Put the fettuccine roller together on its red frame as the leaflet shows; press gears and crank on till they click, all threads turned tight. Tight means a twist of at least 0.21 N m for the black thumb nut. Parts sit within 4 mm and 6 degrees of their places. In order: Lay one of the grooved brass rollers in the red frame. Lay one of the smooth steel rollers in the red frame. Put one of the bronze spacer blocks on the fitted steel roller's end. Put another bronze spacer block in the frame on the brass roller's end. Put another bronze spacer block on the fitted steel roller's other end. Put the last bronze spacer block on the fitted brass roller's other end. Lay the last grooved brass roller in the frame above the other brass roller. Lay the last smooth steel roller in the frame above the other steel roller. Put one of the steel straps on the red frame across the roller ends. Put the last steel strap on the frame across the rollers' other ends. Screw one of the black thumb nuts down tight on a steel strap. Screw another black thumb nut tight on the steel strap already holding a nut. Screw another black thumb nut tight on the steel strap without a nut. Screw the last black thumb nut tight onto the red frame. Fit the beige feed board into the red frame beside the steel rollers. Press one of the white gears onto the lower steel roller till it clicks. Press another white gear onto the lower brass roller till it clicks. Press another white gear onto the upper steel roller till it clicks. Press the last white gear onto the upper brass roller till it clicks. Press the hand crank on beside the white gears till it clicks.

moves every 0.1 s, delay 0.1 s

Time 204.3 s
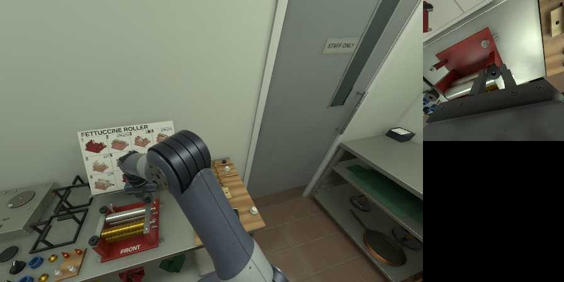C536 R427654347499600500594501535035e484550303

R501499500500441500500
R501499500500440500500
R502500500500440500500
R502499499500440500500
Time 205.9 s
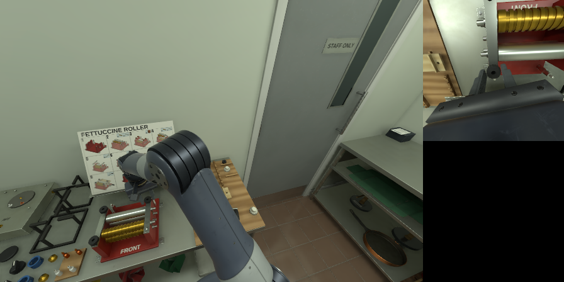C536 R427654347499600500418500443030e484550303

R502499500500519500500
R502499500500540500500
R502499499500553500500
R501499499500558500500
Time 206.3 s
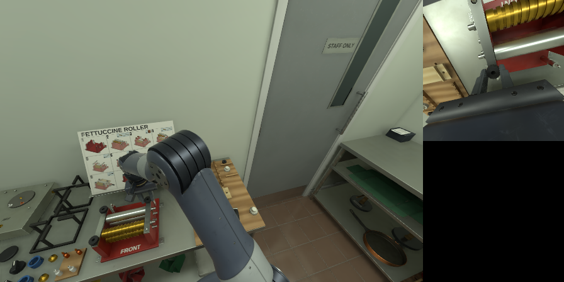C536 R427654347499600500400499490028e484550303

R501500499500559500500
R501500499500560500500
R501500500500559500500
R501500500500559500500
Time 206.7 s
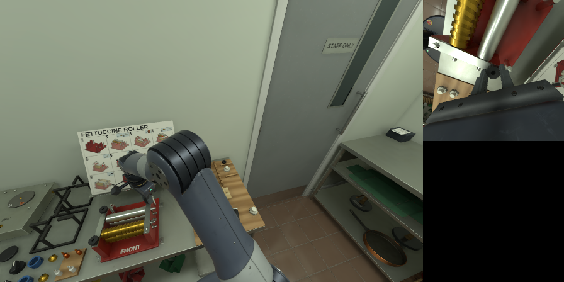C536 R427654347499600500430499571028e484550303

R501500500500559500500
R501500500500559500500
R501500500500559500500
R500500500500559500500
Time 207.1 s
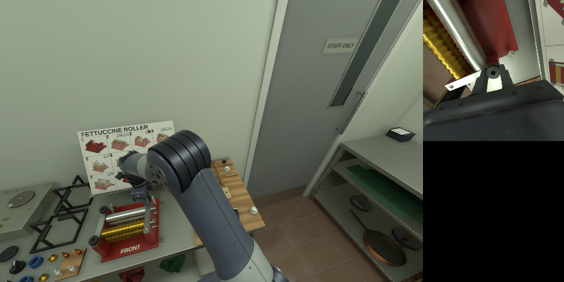C536 R427654347499600500510500600028e484550303

R500500500500559500500
R500500500500558500500
R501500501500559500500
R501500501500559500500
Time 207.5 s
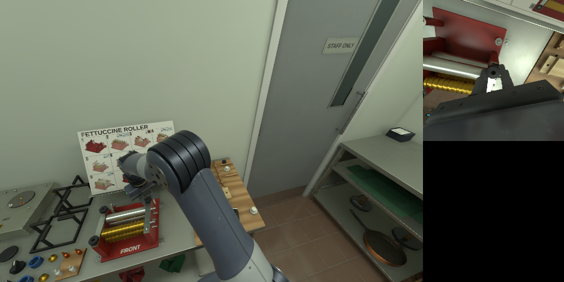C536 R427655347500600500583500556028e483550303

R501500501501559500500
R501500501501559500500
R501500501501559500500
R501500501501559500500
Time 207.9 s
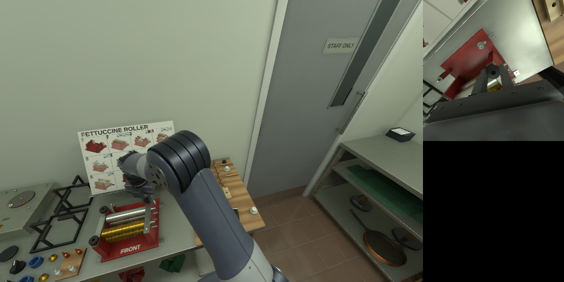C536 R427655347499600500596501470028e483550303

R501500501501556500500
R501500501500546500500
R502499501500534500500
R501499500500528500500
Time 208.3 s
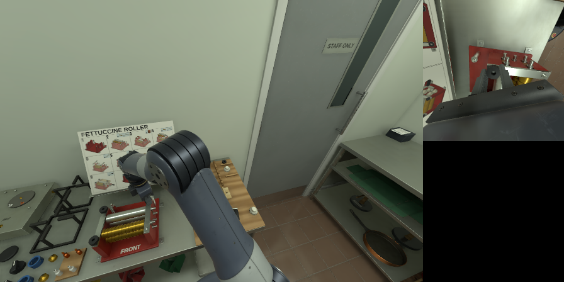C536 R427655347500600500555500416027e483551303

R501499500501526500500
R501499500501526500500
R501499500501526500500
R501499500500527500500
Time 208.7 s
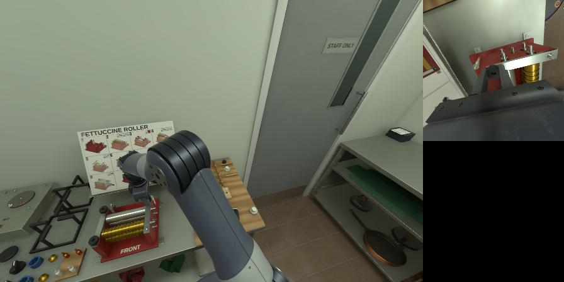C536 R427655347500600500519500402027e483551303

R501499500500526501500
R501499500500520501500
R501499500500492500500
hold
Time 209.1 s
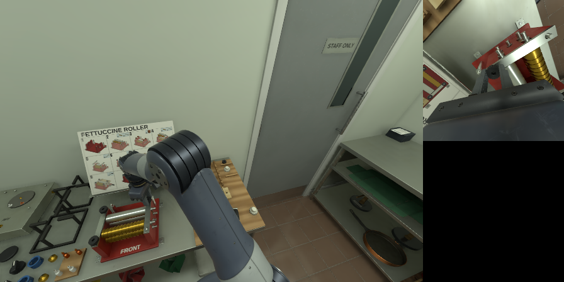C536 R427655347499600500501500400027e483550303

hold
hold
hold
R501499500500505500500
R501499500500512500500
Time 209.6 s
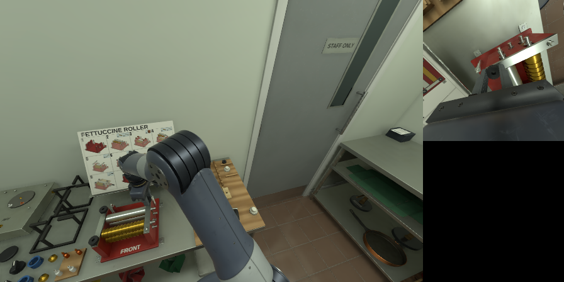C536 R427655347499600500506500400027e483551303

R501499500500516500500
R501499500500516500500
R501499500500511500500
hold
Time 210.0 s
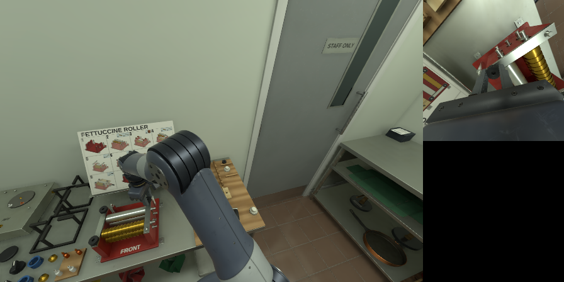C536 R427655347499600500487500401027e483551303

hold
R502499500500501500511
R502499500500500500500
hold
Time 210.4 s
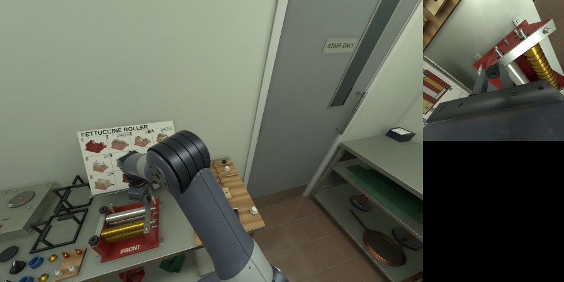C536 R427655347500600500486500401036e483551303

R501498499500500500500
R501492499
R503486500500499500500
R509485504500495499500
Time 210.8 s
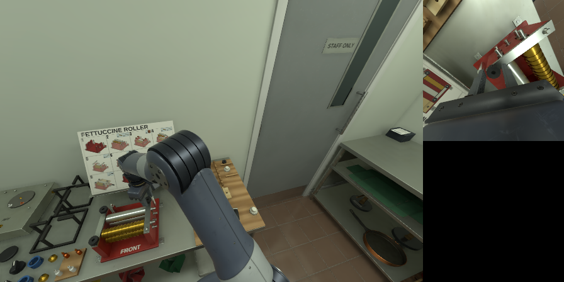C536 R427653347500600500487500401038e485550302

R517488509500490499500
R528493516500486498500
R538498522500482498500
R545502528500478497500
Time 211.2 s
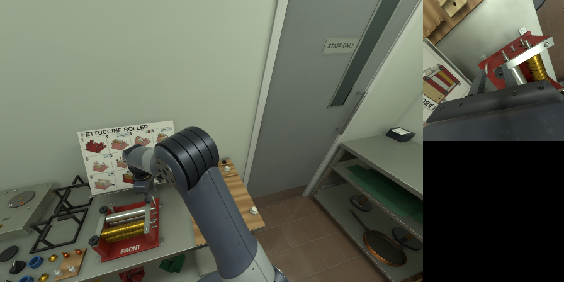C536 R436648353502600500503500400038e490547304

R551505532501474497500
R552507535501473497500
R551508537502473496500
R549509538502473496500
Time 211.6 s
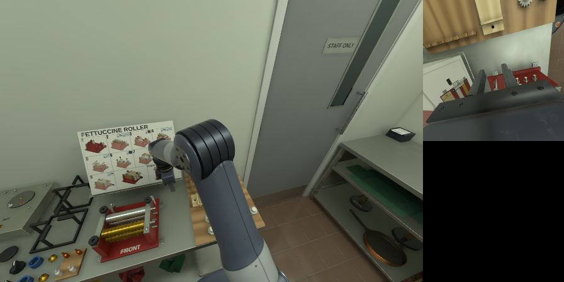C536 R457651367506600503540500409038e497547310

R548510539502473497500
R547511542502472497500
R546511543503472497500
R544512543503473498500
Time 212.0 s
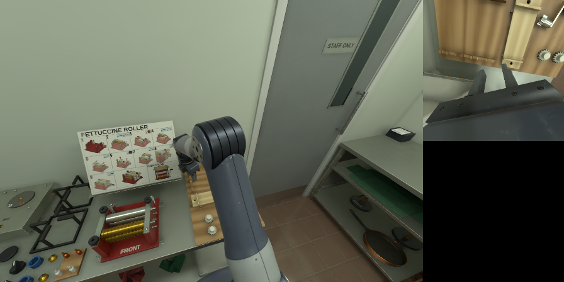C536 R477656385508599509574500432038e504550319

R543512544504473498500
R542513545504473498500
R540514545504473499500
R538515546504472499500
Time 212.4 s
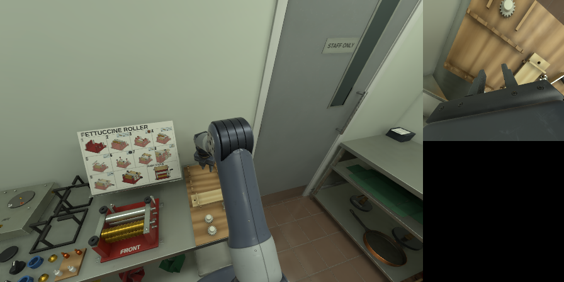C536 R496662405505598517594501467038e513557329

R537515546504472499500
R535516546504473500500
R533517544504475500500
R527517538503478500500
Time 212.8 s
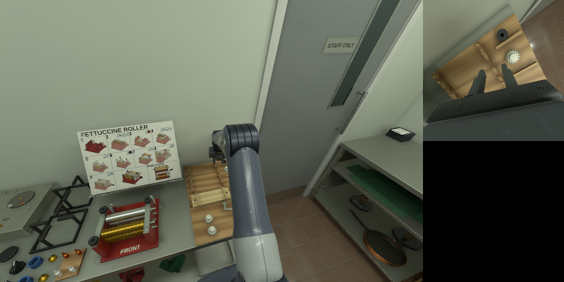C536 R511669426498597523600501507038e522570341

R519516529503482500500
R510515518502488501500
R504513510501494501500
R500507504501497500500
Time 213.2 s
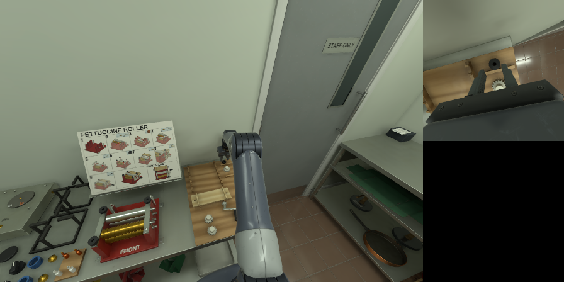C536 R519676437492597525595501530038e526580348

R500502500
hold
hold
hold
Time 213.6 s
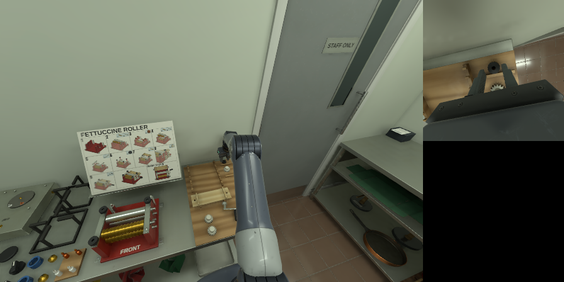C536 R519678438491596525595500532038e526581348

hold
R499499499
R499499498
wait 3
R500505500
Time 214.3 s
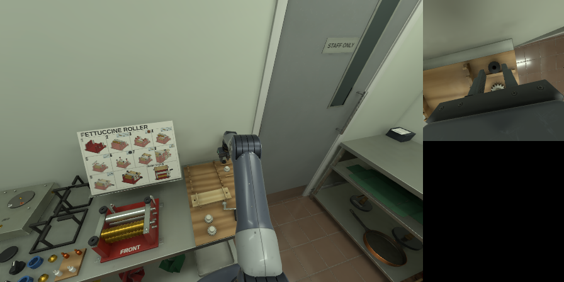C536 R518678437491596525595500532038e526581348

R500511502500501500500
R500513502
R500511502500500500481
R500506501
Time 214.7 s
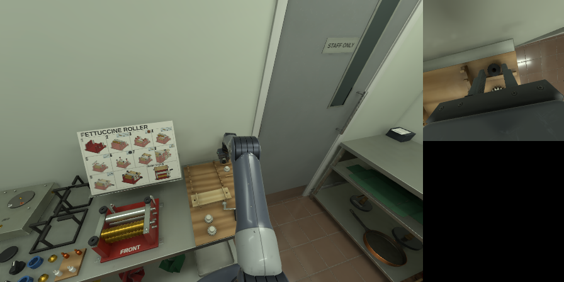C536 R518682438492596525595500531037e526585350

hold
hold
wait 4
R500499499
R500493499
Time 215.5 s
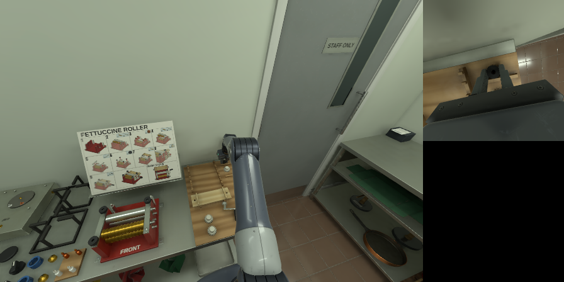C536 R518683439492596525595500531027e526585350

R499485497
R494479490500498500500
R487479482500496500500
R479479470500494500500
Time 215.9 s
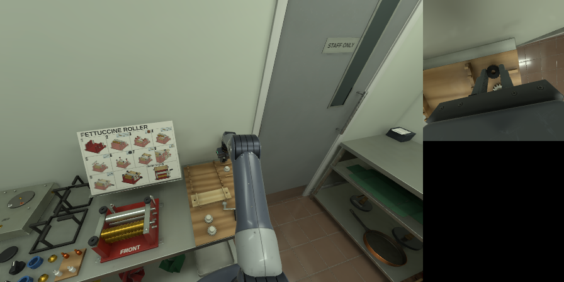C536 R515676435491596525594500534027e525578346

R473478460500493500500
R468478453500491500500
R465479450499491500500
R464480449499491500500
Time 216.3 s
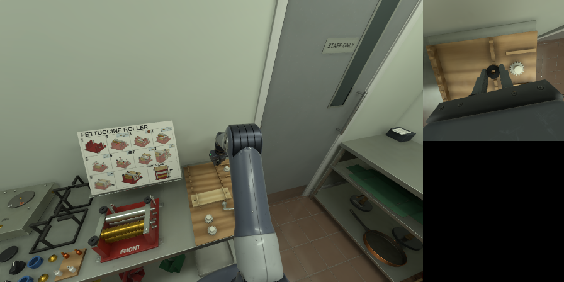C536 R502667416488596524589500545027e519560334

R465482449500491500500
R464483448500490501500
R464484447499490501500
R464484447499491500500
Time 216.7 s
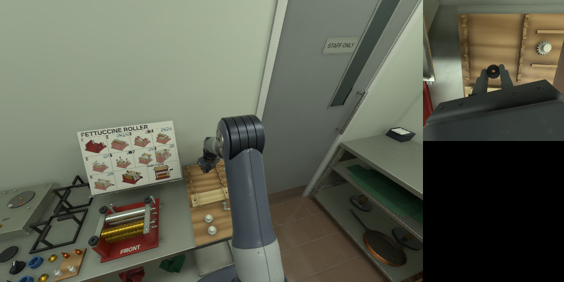C536 R486660394485596522582500557027e513548319

R464485448499491500500
R464485448499491500500
R463486447500491500500
R464487448500491501500
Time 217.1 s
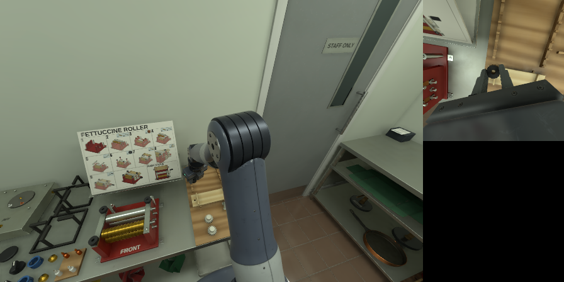C536 R470654371483596520574499568027e509540303

R464487449499491501500
R464488448499491500500
R464489447499491500500
R464490447499491501500
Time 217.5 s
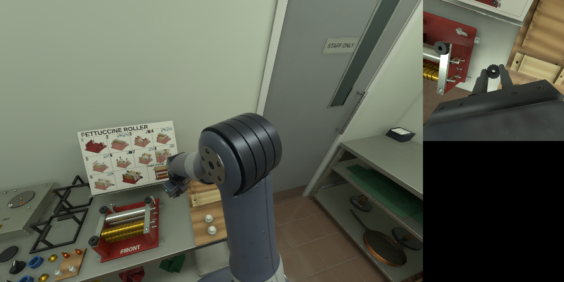C536 R455649348480596517564500577027e508535290

R463490448499491501500
R465493451500491500500
R468496455500492500500
R475500464499493501500
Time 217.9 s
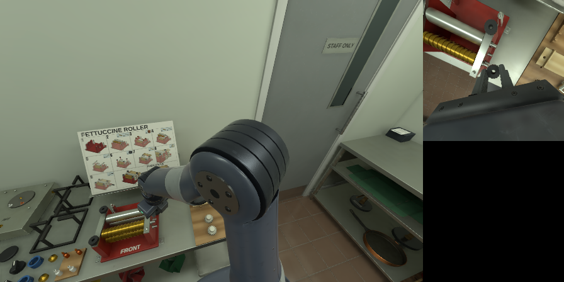C536 R440646326478596515553499585027e506534282

R481504473499495501500
R489509485
R495511494500499500500
R499507499
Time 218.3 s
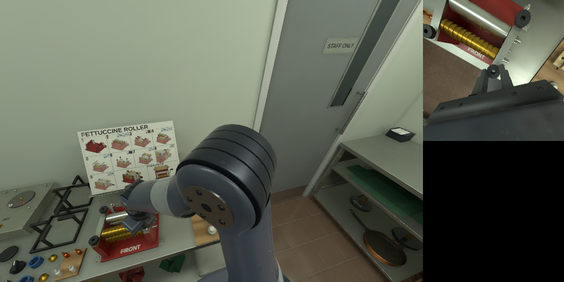C536 R434649318477596513549500587027e502535281

hold
R501500500
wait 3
R502499501
R502500501
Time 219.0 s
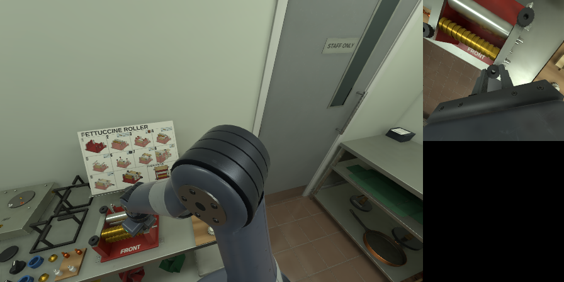C536 R434650318477596513549500587027e502535281

hold
hold
hold
R501502500
R501505500
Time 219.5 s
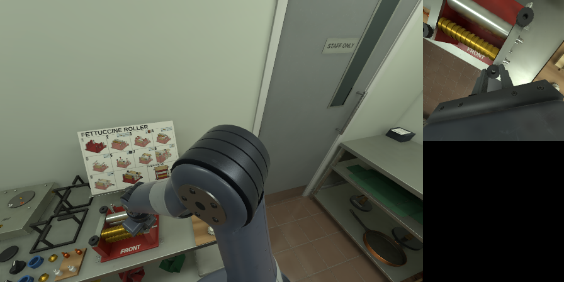C536 R434651318477596513549500587027e502535282

R501506500
R501504500500500501512
R501502500
hold
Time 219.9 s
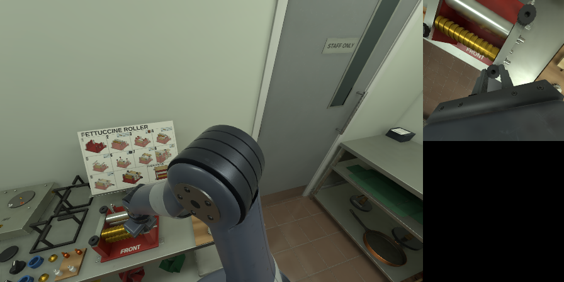C536 R434652319476596513549501587027e500536282

hold
hold
hold
hold
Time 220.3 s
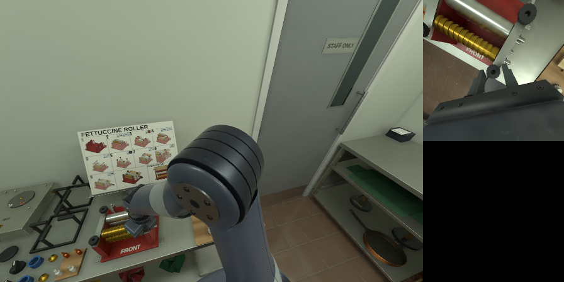C536 R434653318476596513549501587039e500536282

hold
R501499500499500499500
R501499500498500496500
R501500501496500493500
R501501500494500490500
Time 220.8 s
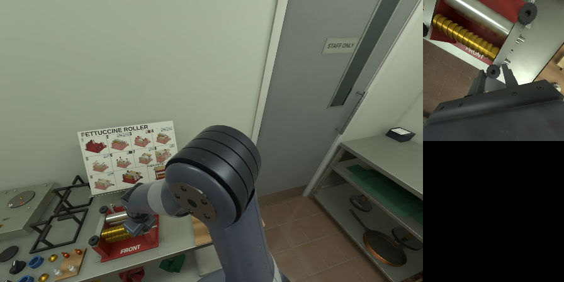C536 R434653319482598510549501587039e498537283

R502501499493500487500
R502500499493500488500
R501500500495498492497
R501500500498488496500
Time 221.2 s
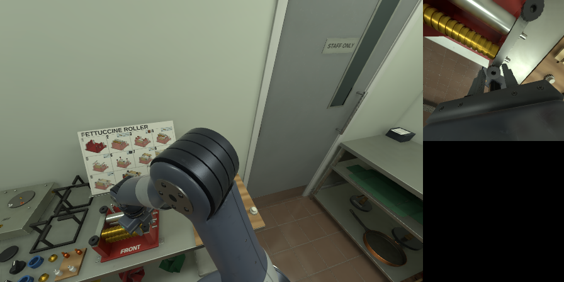C536 R434653318498600500548501588038e493540287

R502500500500476499500
R501499500500462500500
R501499500500451500500
R501500500500446501500
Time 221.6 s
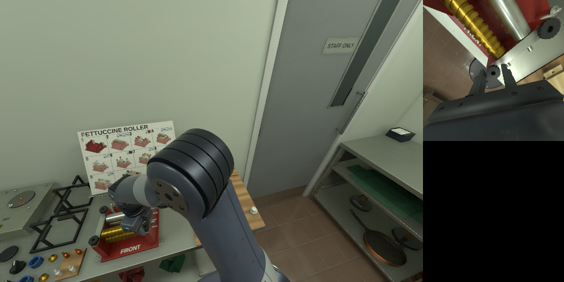C536 R434653318499600500496500600036e492540287

R501499500500445501500
R501499500500444500500
R501499500500444500500
R501500500500444500500
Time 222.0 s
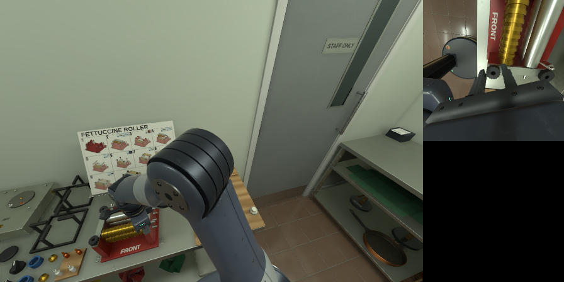C536 R434653318499600499424500565036e492540287

R502499500500444501500
R502499500500444501500
R501499500501445501500
R501500500501444500500
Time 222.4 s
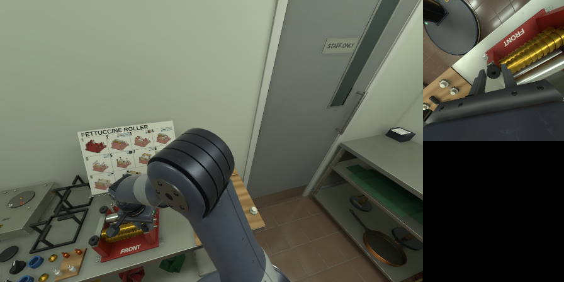C536 R434653318499600500401499487036e492540287

R501500500500446500500
R501499500500456500500
R501499500500470500480
R501499499500496500500
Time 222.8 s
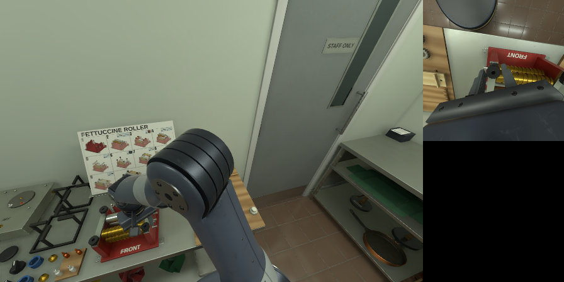C536 R434653318499600500429499430036e492540287

R501500500500520500500
R501499500500541500500
R501500500500554500500
R501500500500559500500
